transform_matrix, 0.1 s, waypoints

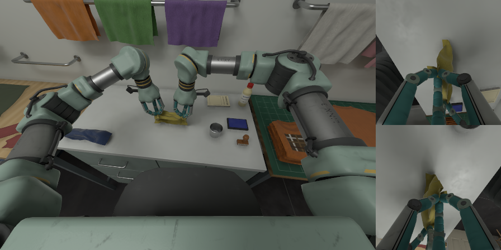R 509 20 541, 2 10 -99, -93 37 2, 1, tips 0 -6 147, 8 6 147, -8 7 147. L 522 148 541, -1 -12 -99, 97 24 -4, 2, tips 0 7 147, 7 -6 147, -8 -6 147. Base. Head 0 52. Camera 103 1 972, 62 0 -79, 0 -100 0
right matrix: -0.366 -0.930 0.016 0.509 -0.925 0.366 0.102 0.020 -0.100 0.023 -0.995 0.541; gripper: 0.001; thumb: 0.000 -0.006 0.147; index: 0.008 0.006 0.147; middle: -0.008 0.007 0.147
left matrix: -0.243 0.970 -0.014 0.522 0.964 0.240 -0.115 0.148 -0.108 -0.042 -0.993 0.541; gripper: 0.002; thumb: 0.000 0.007 0.147; index: 0.007 -0.006 0.147; middle: -0.008 -0.006 0.147
base: 0.000 0.000 0.000
head: -0.002 0.902

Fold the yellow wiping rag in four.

right matrix: -0.366 -0.931 0.013 0.485 -0.925 0.365 0.101 0.025 -0.099 0.025 -0.995 0.517; gripper: 0.012; thumb: 0.000 0.013 0.137; index: -0.014 -0.008 0.132; middle: 0.012 -0.007 0.133
left matrix: -0.246 0.969 -0.019 0.497 0.963 0.242 -0.120 0.152 -0.112 -0.048 -0.993 0.517; gripper: 0.010; thumb: 0.000 -0.010 0.137; index: -0.012 0.007 0.133; middle: 0.013 0.007 0.132
head: -0.007 0.901
